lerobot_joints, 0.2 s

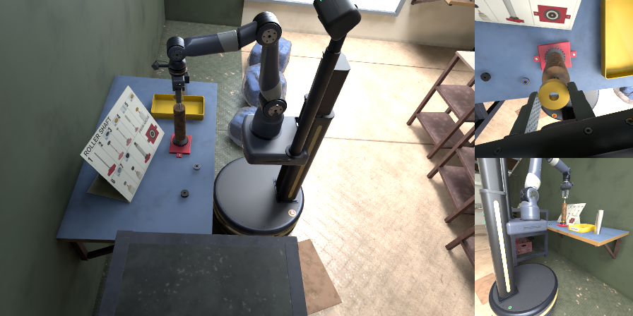R joints -6 20 79 0 81 0, 479 48 1031, 0 0 -100, 12 -99 0, 41. Torso joints 428. Base. Camera 402 1119 1938, -13 -63 -77, -99 7 11
{"j1.pos": -6.4, "j2.pos": 19.6, "j3.pos": 79.2, "j4.pos": 0.2, "j5.pos": 81.4, "j6.pos": -0.4, "grip.pos": 37, "t1.pos": 427.6, "forward.pos": 0.0, "left.pos": 0.0, "turn_left.pos": 0.0}

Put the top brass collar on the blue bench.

{"j1.pos": -9.6, "j2.pos": 21.4, "j3.pos": 74.2, "j4.pos": 0.2, "j5.pos": 84.6, "j6.pos": 0.0, "grip.pos": 28, "t1.pos": 427.6, "forward.pos": 0.1, "left.pos": 0.0, "turn_left.pos": 0.0}
